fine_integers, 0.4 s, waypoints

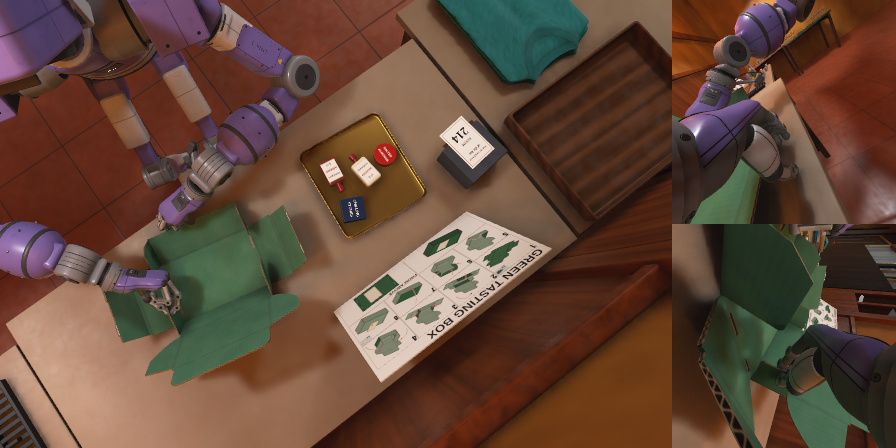R 573 -115 66, 84 0 -55, 0 100 0, 0, tips 14 39 123, 23 51 125, 5 51 124, -10 43 55. L 365 -24 21, 5 -22 -97, -22 95 -23, 40, tips 16 -20 124, 24 -75 125, 6 -74 125, -10 -40 66. Base. Camera 711 245 1179, -14 6 -99, 42 91 0
57337,-11537,6633,-11,21484,62,0,1445,3922,12341,2346,5063,12536,549,5051,12405,-995,4315,5533,36525,-2427,2150,-3580,30785,-3517,3962,1558,-1959,12428,2363,-7453,12523,633,-7389,12507,-994,-4016,6627,0,0,0

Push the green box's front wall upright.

57241,-11661,6029,16,21661,4,57,2351,7916,9843,1726,2909,11381,449,3351,11405,-993,4318,5525,39667,-2547,4599,-3562,30788,-3507,3997,1530,-1932,12432,2366,-7473,12526,630,-7409,12512,-997,-4064,6624,-1,1,3
